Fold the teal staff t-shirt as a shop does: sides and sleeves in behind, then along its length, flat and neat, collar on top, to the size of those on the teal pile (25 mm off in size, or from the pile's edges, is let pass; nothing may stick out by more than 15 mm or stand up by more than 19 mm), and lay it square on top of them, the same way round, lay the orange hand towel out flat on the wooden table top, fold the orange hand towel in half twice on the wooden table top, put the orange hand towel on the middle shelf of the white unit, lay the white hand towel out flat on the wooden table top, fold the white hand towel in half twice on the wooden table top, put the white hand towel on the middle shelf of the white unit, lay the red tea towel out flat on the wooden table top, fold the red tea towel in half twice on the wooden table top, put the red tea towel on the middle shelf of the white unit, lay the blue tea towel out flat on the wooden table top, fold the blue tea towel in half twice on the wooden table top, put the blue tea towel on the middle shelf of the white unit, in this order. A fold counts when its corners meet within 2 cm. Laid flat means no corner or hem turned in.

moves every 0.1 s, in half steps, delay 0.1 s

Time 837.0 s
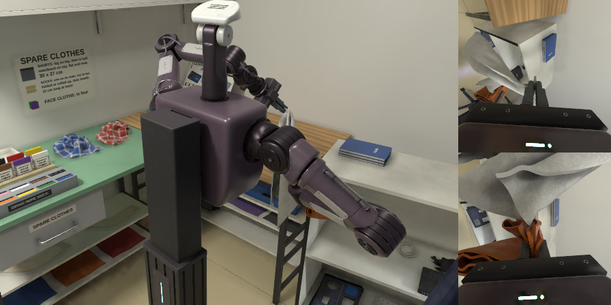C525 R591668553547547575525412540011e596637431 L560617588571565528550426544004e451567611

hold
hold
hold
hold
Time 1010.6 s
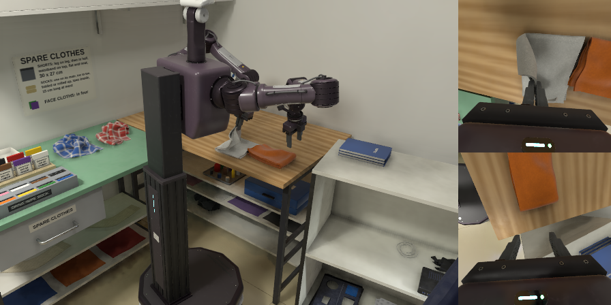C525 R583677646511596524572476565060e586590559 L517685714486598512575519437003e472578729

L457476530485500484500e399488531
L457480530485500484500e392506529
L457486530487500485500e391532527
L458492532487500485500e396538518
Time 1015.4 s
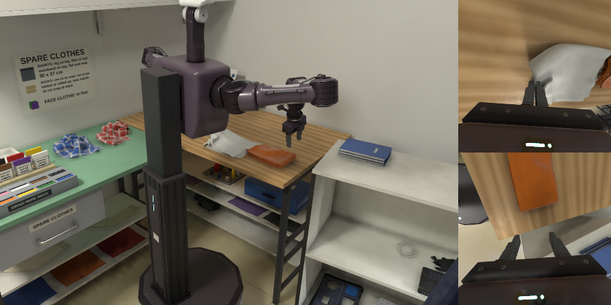C525 R583677646511597524572476565060e586590559 L490691744515598488575481437003e412601732

L522466507507500507500
L520472504505500506500
L514480501504500504500
L507490499
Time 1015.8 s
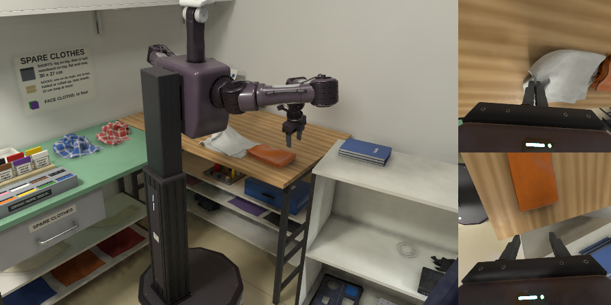C525 R583677646511597524572476565060e586590559 L495686745511599491576486437003e417598734

L501496499
hold
hold
R494500502500494500500
R487500509499486501497
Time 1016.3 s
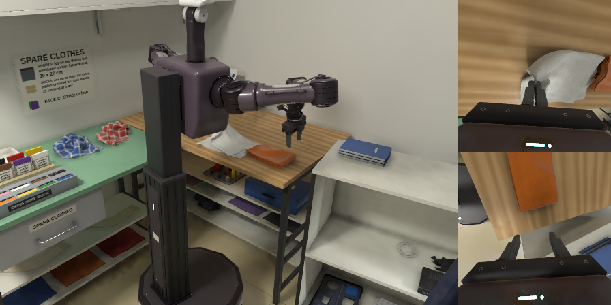C525 R583677646511597524572476565060e586590559 L495686745511599491576486437003e418598735

R478500514496478501500
R473500518496474501500
R469502519496472501500
R468502521497470503500
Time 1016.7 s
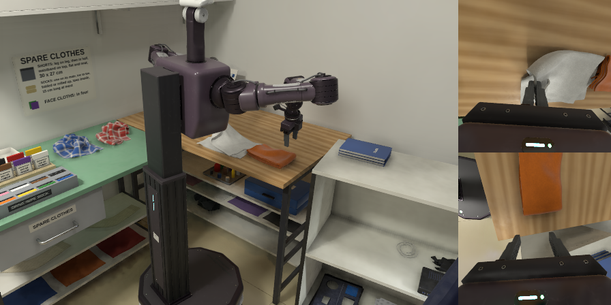C525 R578677650506597523560479577057e587589565 L495686745511599491576486437003e418598735

R466502519496470504500
R466504519496470501497
R466504522496472501500
R465504523496472501500e500490548
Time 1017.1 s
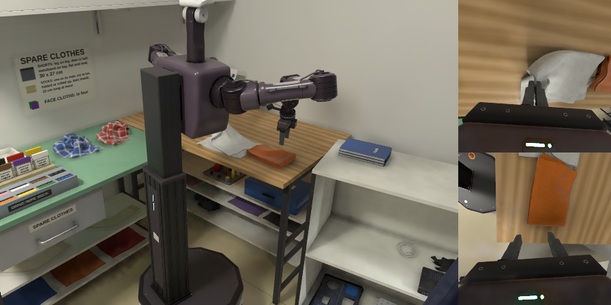C525 R571678655499598520541482590054e588589574 L495686745511599491576486437003e418598735

R463506522497470503500
R465506521497470503497
R462506520494470502500
R462506520496472501500
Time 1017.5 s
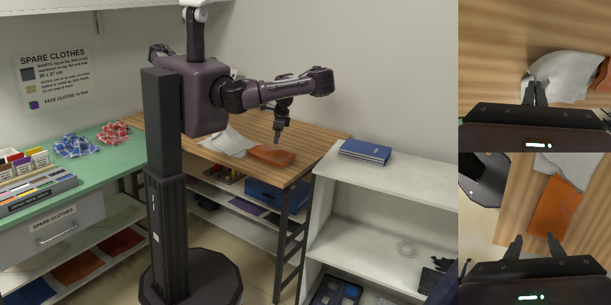C525 R563679660494599515520486597051e587587584 L495686745511599491576486437003e418598735

R460506522497472503500
R460506522497470503500
R460508522497470500500
R460510522499472496497
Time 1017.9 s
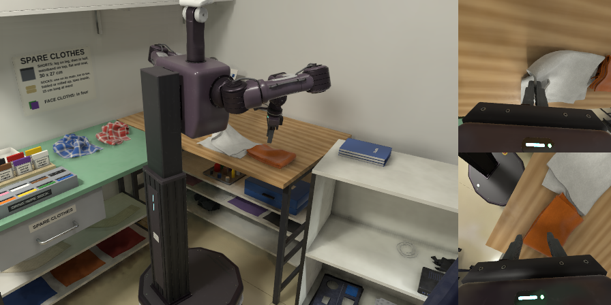C525 R553682667490599509495490599051e585588595 L495686745511599491576486437003e418598735

R458512522500470494500e481494557
R456514523500470494500
R456516523499472496500
R455520521499472496496
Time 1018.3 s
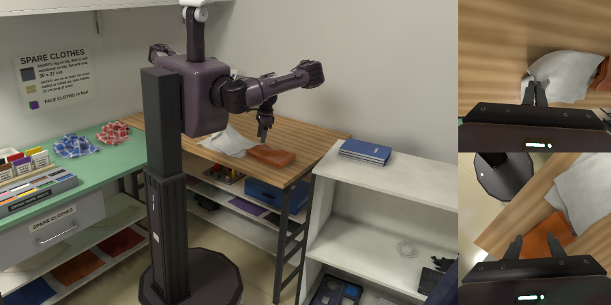C525 R545684672491599507475491596051e581587607 L495686745511599491576486437003e418598735

R455522521499470496500
R452522521499470496500
R450522523502472496500
R450524523502472496500
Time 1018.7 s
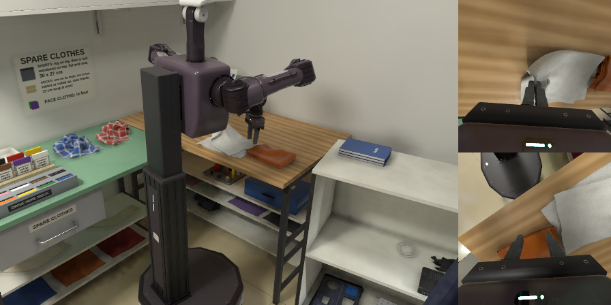C525 R534689677493600504453493588047e575589619 L495686745511599491576486437003e418598735

R448526522499470496500
R448528522499470496497
R448528522500472494500
R449528521500472494500e446508551
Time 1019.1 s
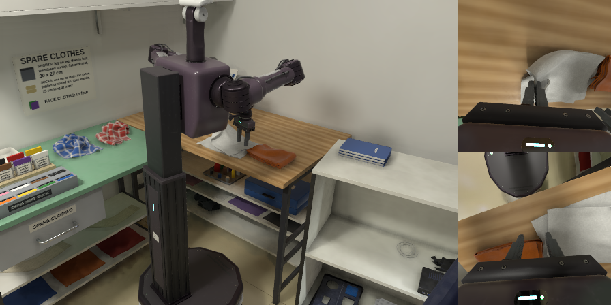C525 R522697683497600502432496574044e565592631 L495686745511599491576486437003e418598735

R458522519500476497500
R469514514501484499500
R484508503501492499500
hold
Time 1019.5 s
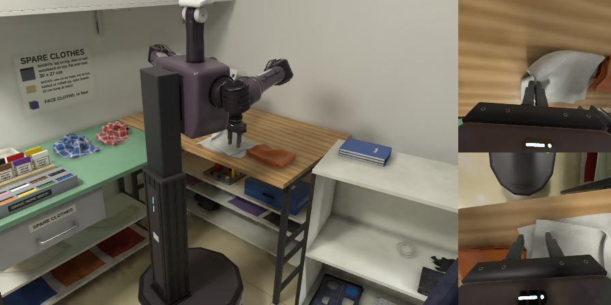C525 R514701687498600502423498564044e558594637 L494686745511599491576486437003e418598735

hold
hold
hold
hold
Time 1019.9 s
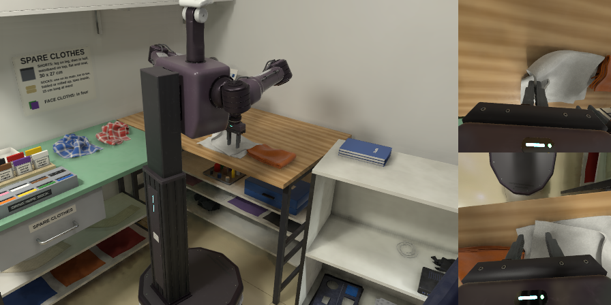C525 R515701687498600502423498564044e558594637 L495686745511599491576486437003e418598735

R500508500500506500500
R499520501500514500500
R499528501500520500500
R499534501500524500500
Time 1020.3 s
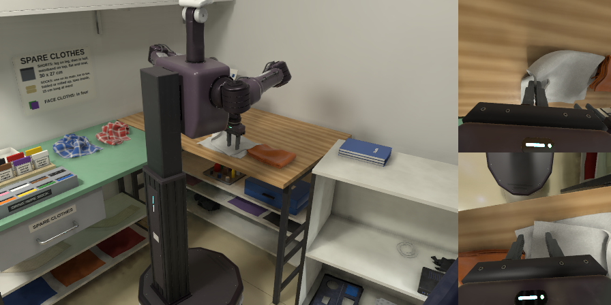C525 R514706688499600502431498573044e557597638 L495686745511599491576486437003e418598735

R500532500500524500500
R499526499500518500500
R499522499
R500518497
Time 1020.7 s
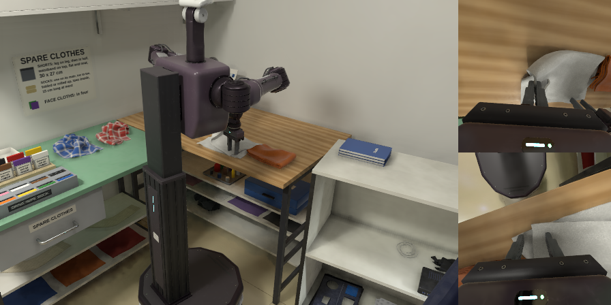C525 R514712688499600501439498579044e556603638 L495686745511599491576486437003e418598735

R501512499
R501506499501502499494
R497502500
R496500501501500501490
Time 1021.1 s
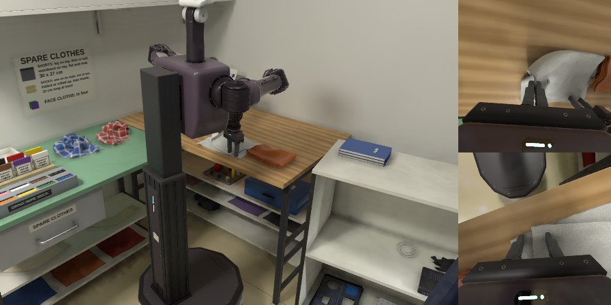C525 R514713688499600502440498580044e556604639 L495686745511599491576486437003e418598735

R494500502501498501490
R496500504500500500490
R496500504500500500490
R494500502501500501490
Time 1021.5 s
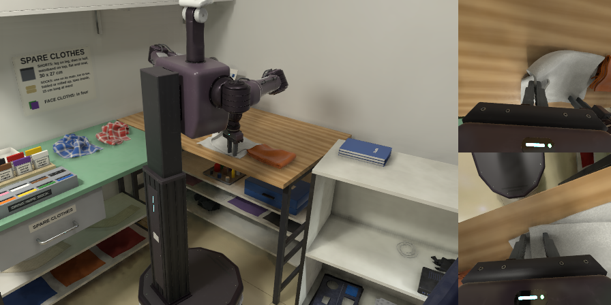C525 R513713690498600502440497580034e555604639 L495686745511599491576486437003e418598735

R496500501501500501490
R497500503501500501490
R497500503503500500490
R494500502503500500490
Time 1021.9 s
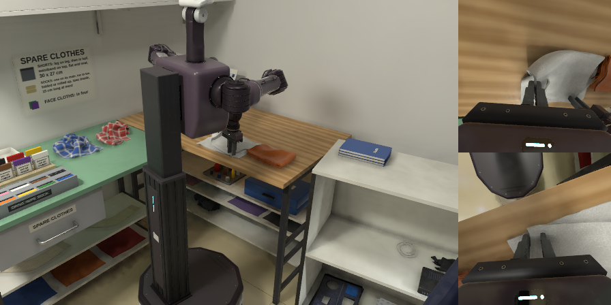C525 R512713691497600504440495580024e555605639 L495686745511599491576486437003e418598735

R494500502503500503490
R496500504503500503500
hold
R500500497501500499493
